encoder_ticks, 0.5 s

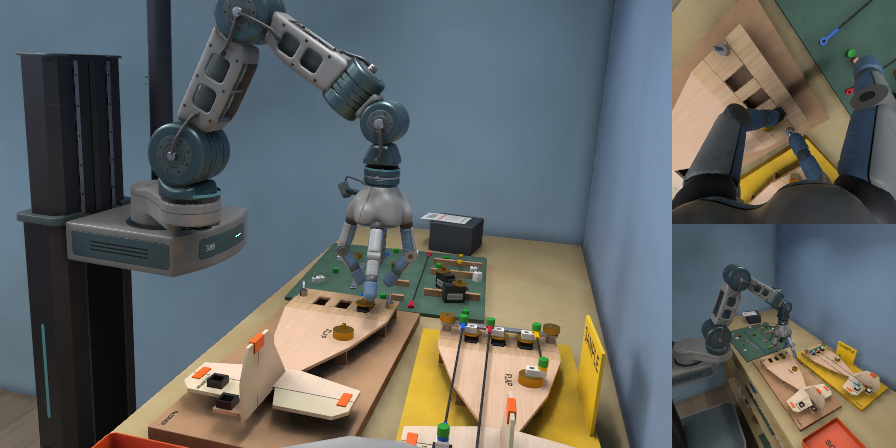R joints 39 -44 18 113 1 49 -10, 540 -84 901, 0 -1 -100, 97 23 -1, 28, tips 0 -24 158, 112 0 147, 0 23 158, -113 0 147. Torso joints 576. Base. Camera 848 -1126 1254, -34 91 -24, 93 35 4
2496,1553,2256,3338,2060,2602,1938,28,0,-24,158,112,0,147,0,23,158,-113,0,147,576,0,0,2048

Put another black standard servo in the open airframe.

2433,1521,2330,3212,2051,2655,1577,31,0,-25,158,124,0,138,0,25,157,-123,0,138,576,0,0,2048
